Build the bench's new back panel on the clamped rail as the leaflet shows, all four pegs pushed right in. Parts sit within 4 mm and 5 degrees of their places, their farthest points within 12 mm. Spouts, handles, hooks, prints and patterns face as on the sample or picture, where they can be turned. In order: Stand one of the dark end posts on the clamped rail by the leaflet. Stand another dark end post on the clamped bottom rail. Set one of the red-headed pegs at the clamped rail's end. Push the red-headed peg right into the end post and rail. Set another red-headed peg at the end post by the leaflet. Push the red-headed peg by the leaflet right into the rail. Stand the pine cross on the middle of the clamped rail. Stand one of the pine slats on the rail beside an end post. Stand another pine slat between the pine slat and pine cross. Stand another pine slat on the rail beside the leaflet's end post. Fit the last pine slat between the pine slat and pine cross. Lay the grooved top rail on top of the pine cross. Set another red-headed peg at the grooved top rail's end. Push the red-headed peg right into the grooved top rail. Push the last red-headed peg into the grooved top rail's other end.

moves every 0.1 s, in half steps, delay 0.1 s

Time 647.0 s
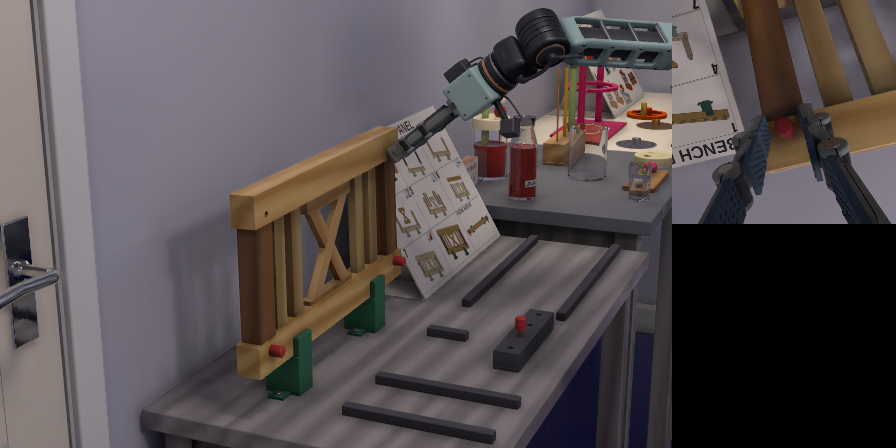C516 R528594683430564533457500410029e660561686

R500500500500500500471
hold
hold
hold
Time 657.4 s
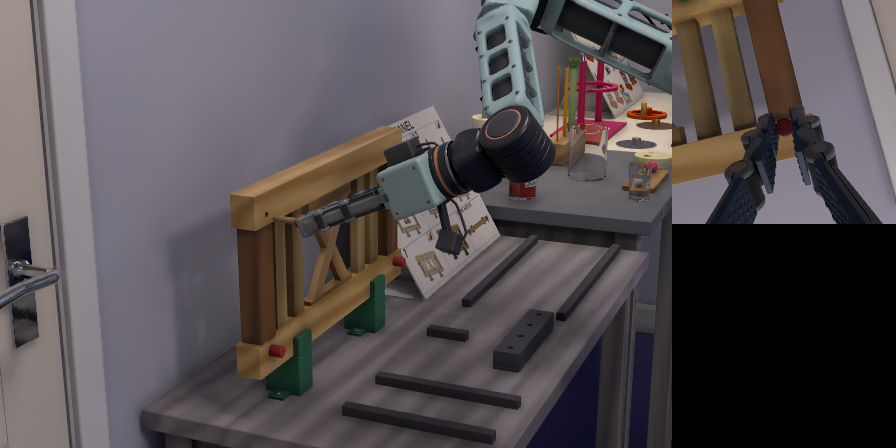C516 R494596584419542541456500410014e564529634

hold
R499500501
hold
R500500500
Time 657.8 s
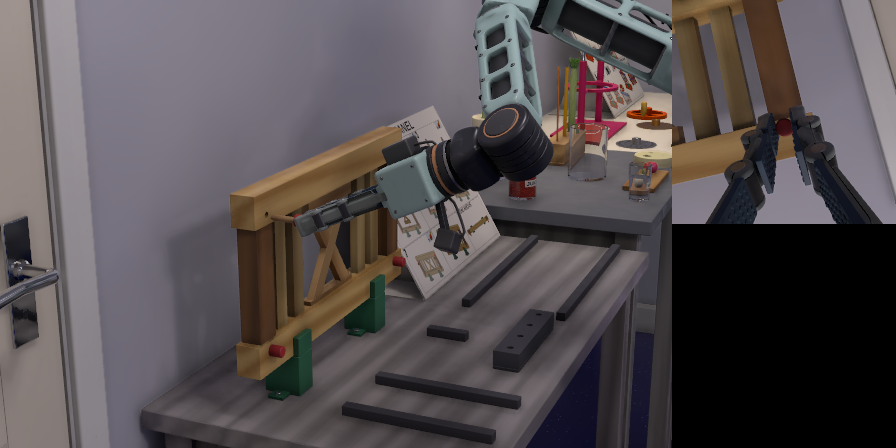C516 R494596584419542540456500410014e564529634

hold
R499500501500500503500
R493498505
R490498507
R488498508
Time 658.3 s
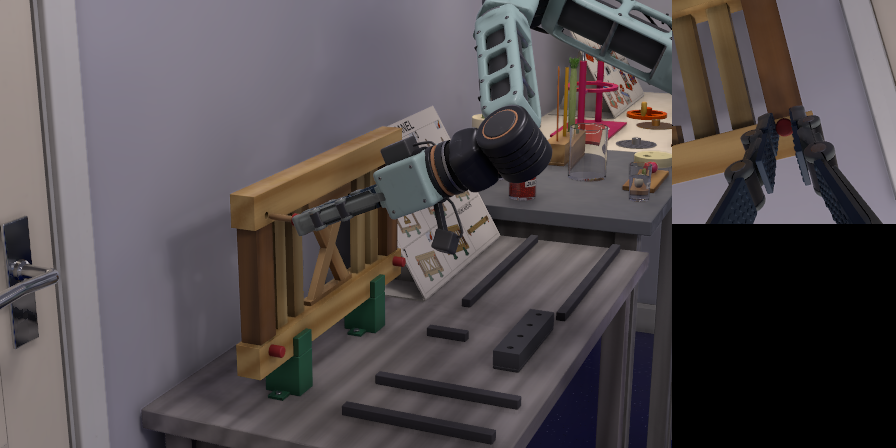C516 R493595584418541540456500410014e564529634

R486500509
R483500509
R481500512e502506510
R476500514e502508510
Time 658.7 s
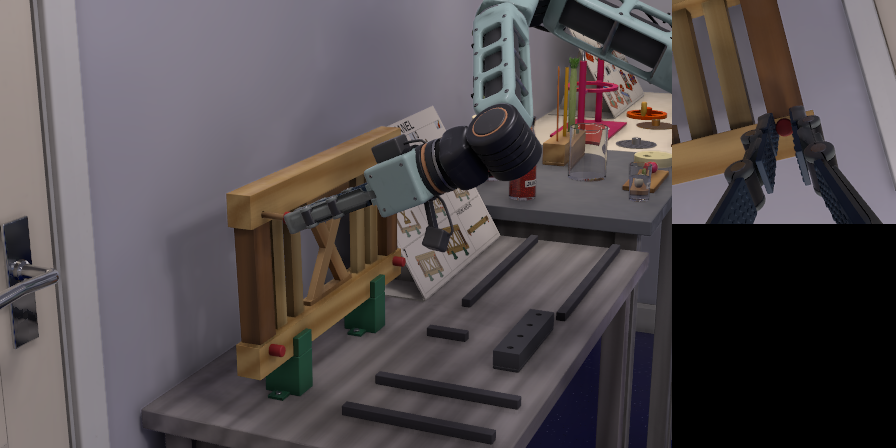C516 R490595586418541540456500410014e565529635

R471500517e502506510
R465500520
R464502521
R465502520
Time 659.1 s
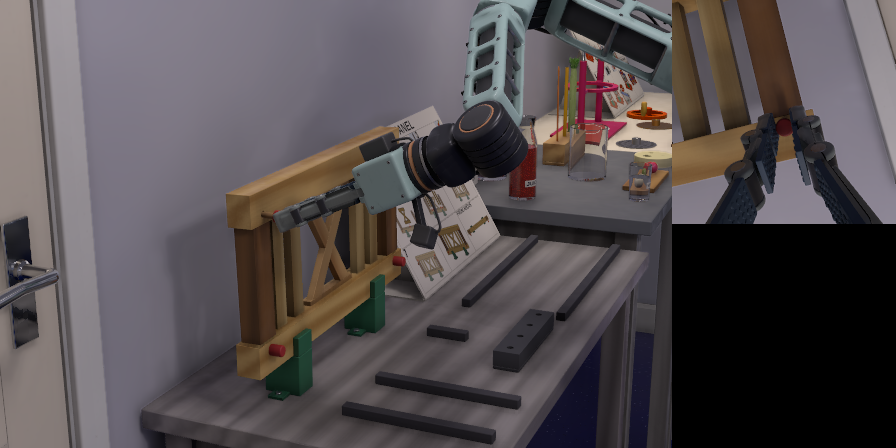C516 R487595588418542540456500410014e565530636

R471500520
R477500516
R482500513
hold
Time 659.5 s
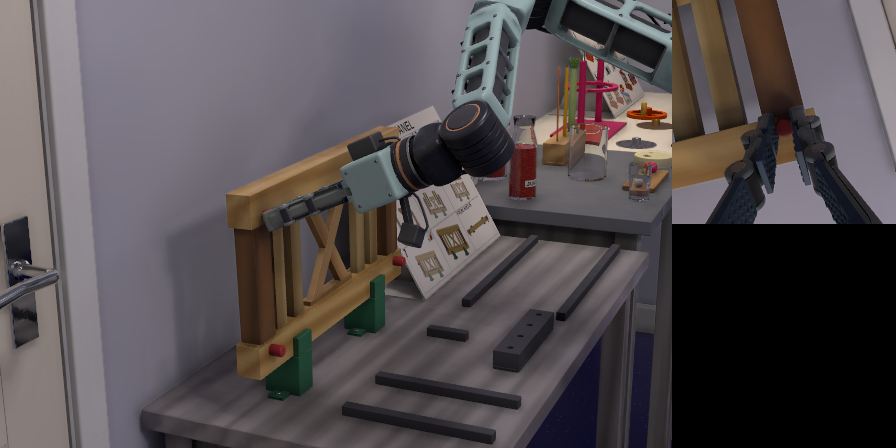C516 R483595589418542540456500410014e566530637

hold
R483500512
R481502515
hold
hold
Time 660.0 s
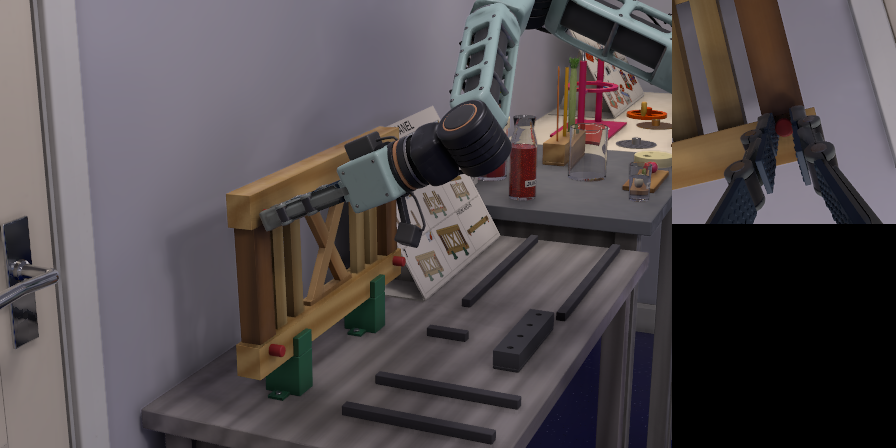C516 R482595590418542540456500410015e566530637

hold
R495500506
R499500501500500500514
R500500500
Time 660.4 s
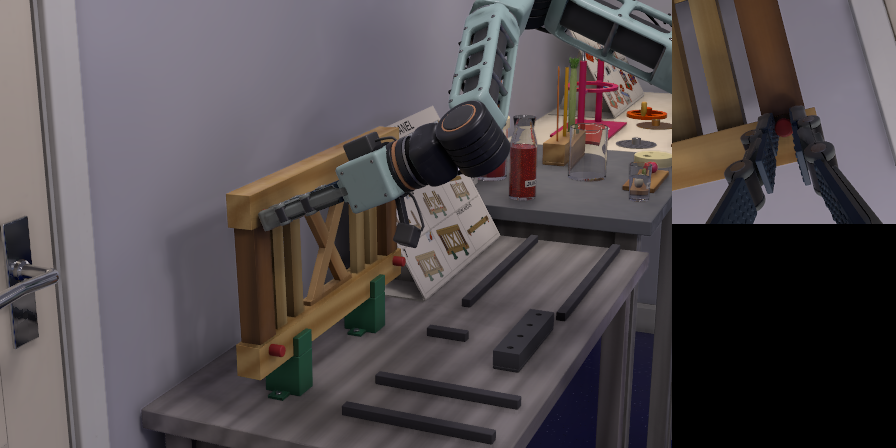C516 R482595590418541540456500410014e566530637

hold
hold
R501502499
R511502494
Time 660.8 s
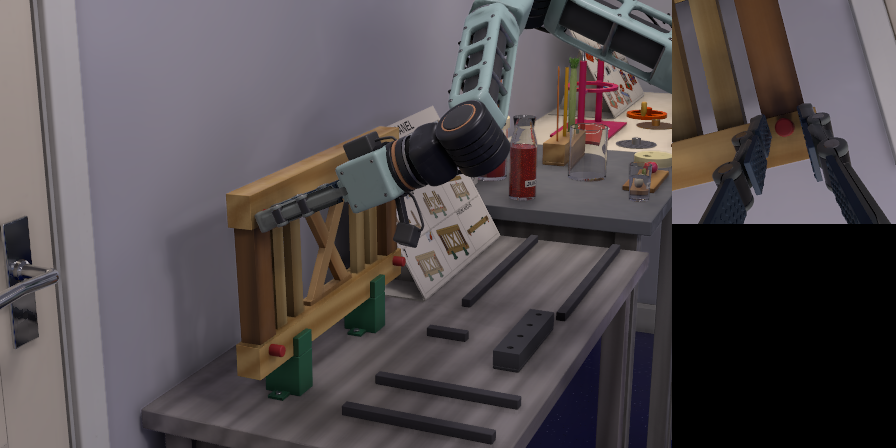C516 R482595590418541540456500410029e566529637

R519504488499500499500e497506500
R525504485497502497500
R522506488498502496500
R514502491
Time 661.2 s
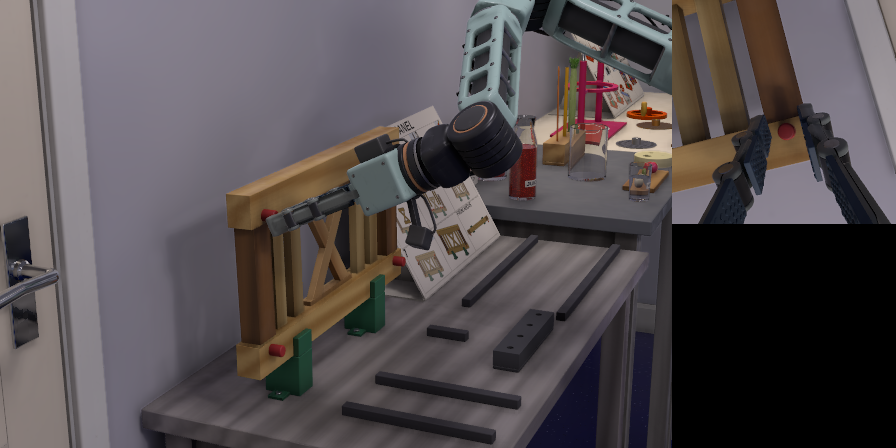C516 R487596588419543540456499410029e565530637

hold
hold
R499500501500500500471
hold
hold
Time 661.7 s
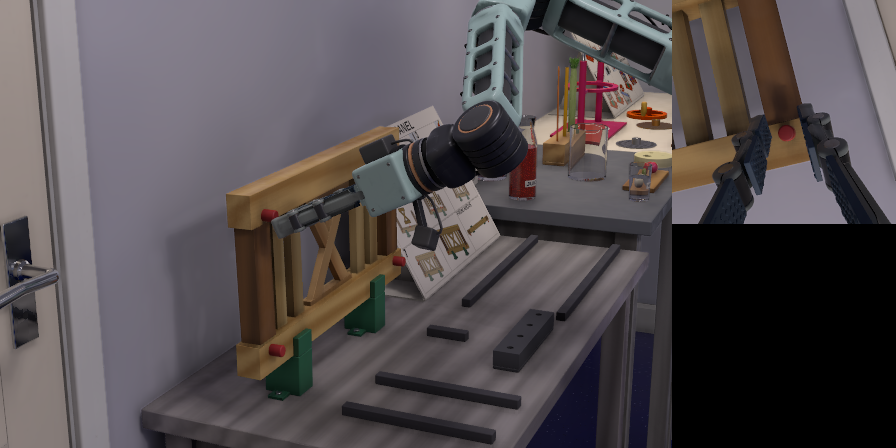C516 R488596587419544540456500410028e565530636

hold
hold
hold
hold
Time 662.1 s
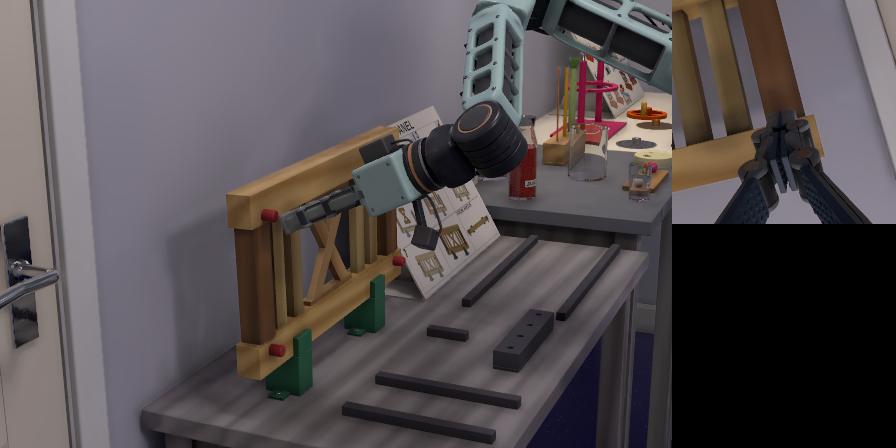C516 R488596587419544540456500410000e565530636

R499500501
R494500503
R490500505
R488500508
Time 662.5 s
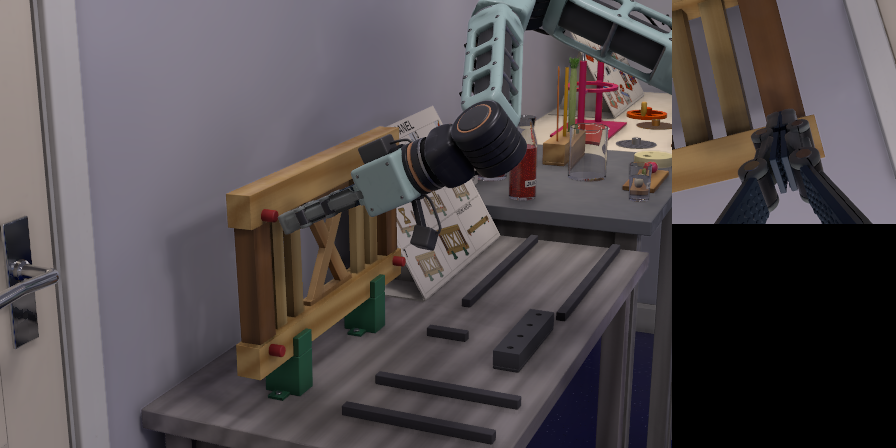C516 R487596587419544540456500410000e565530636

R483502512
R484502515500502500500
R477502519
R471502522e500510508
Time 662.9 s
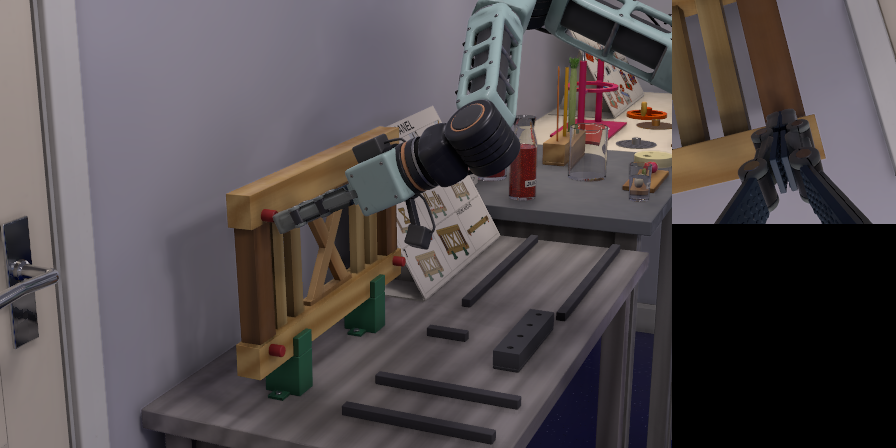C516 R486596588419544540456500410000e566530637

R467504527499504501500
R466506528
R466506528501504501500
hold
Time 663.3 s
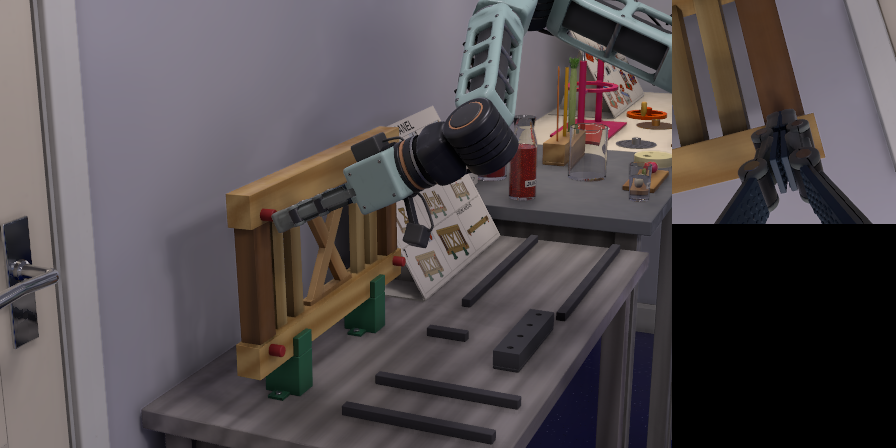C516 R485596588419544540456499410000e565531637

hold
R475504521
R485504513500502500500
R496502504500500500500
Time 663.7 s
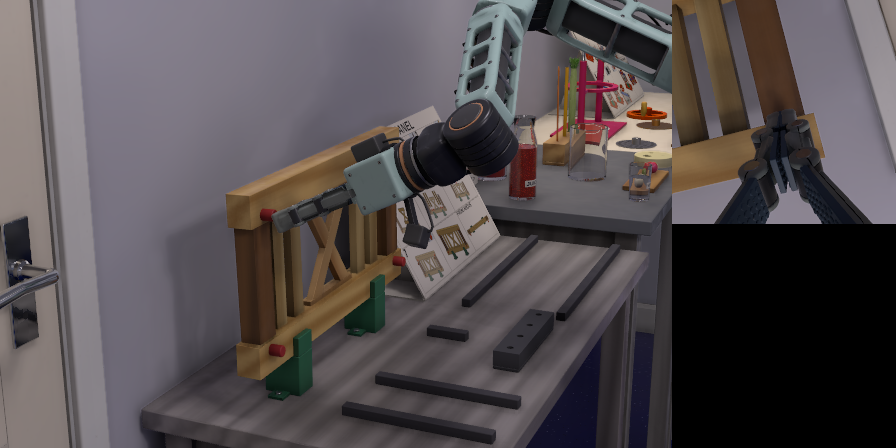C516 R485596588419544540455499411000e565530637

R504502498499500501523
R506502497
R503500497500500500500
hold
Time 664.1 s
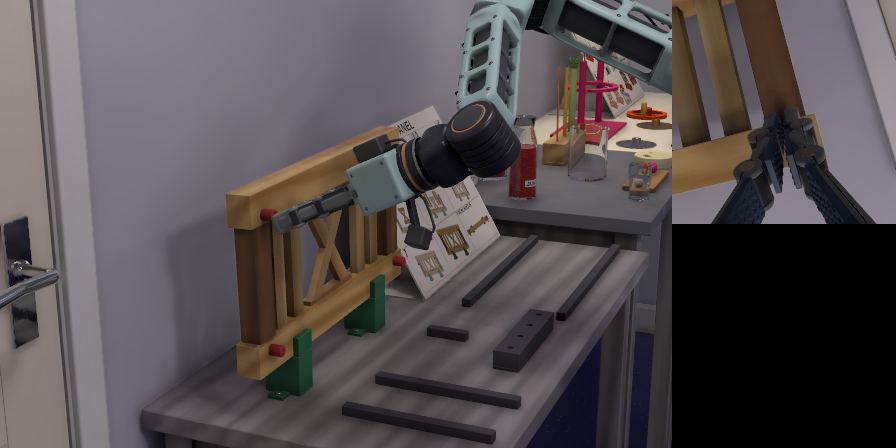C516 R486596588419543540455499411017e565530636

hold
hold
hold
R492496506e502504507
R482494511e503504508
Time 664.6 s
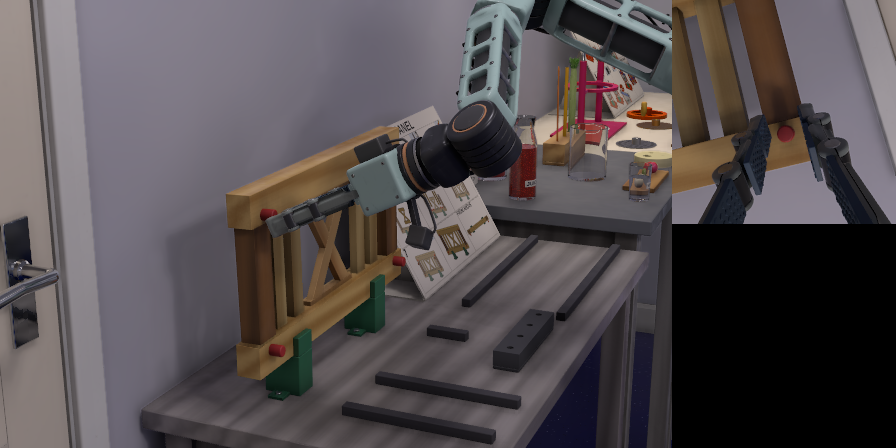C516 R486596588419543540456499410029e565530636

R482494511e503500506
R489496506501500499500e503498503
R494496503
hold
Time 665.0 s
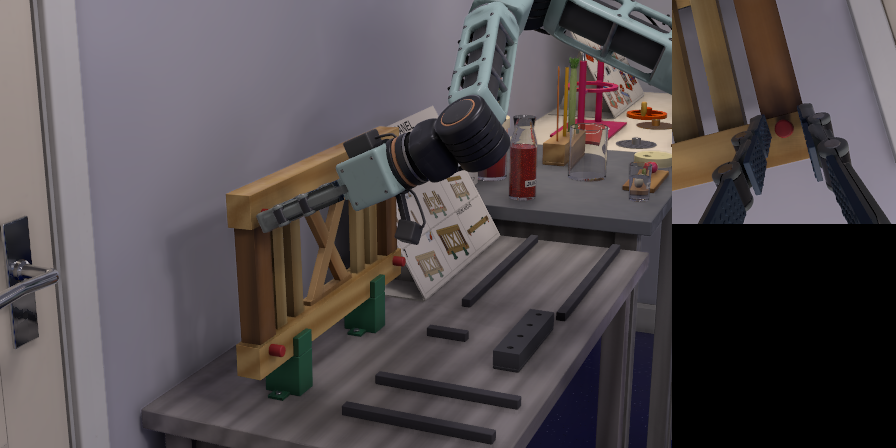C516 R483595589419544540455500411029e566530637

hold
R500502500500500500471
hold
hold
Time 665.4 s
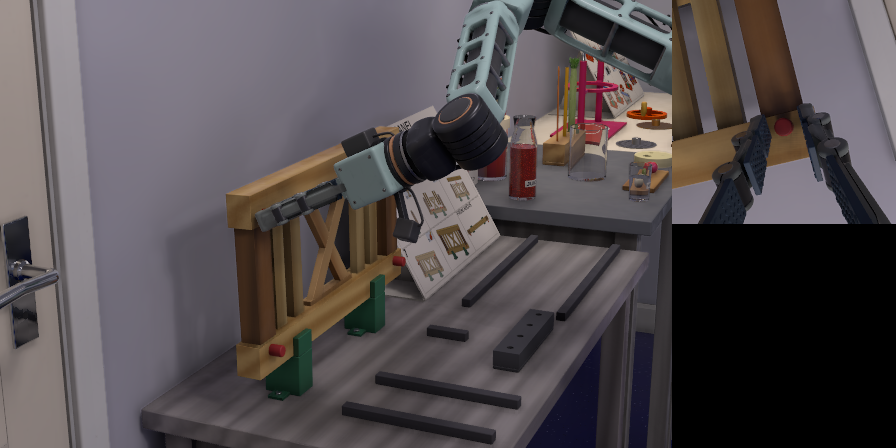C516 R482595590420544540455500411027e566530637

hold
hold
hold
R501500499
